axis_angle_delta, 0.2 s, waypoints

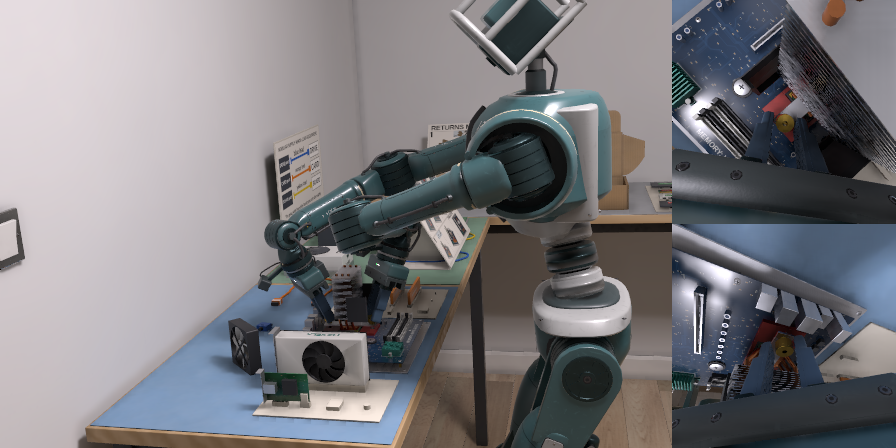R 484 -48 48, -32 -23 -92, 60 -80 0, 25. L 380 -52 49, 31 23 -92, 59 -80 0, 24. Base. Camera -23 1584 638, 27 -94 -22, -96 -26 -8

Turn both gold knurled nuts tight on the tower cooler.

right position: 0.1 -0.2 0.0; rotation: 0.00 0.00 -1.00 24.0; gripper: 1.6
left position: -0.1 0.2 0.0; rotation: 0.00 0.00 -1.00 24.0; gripper: 1.5
base: 0.0 0.0 0.0
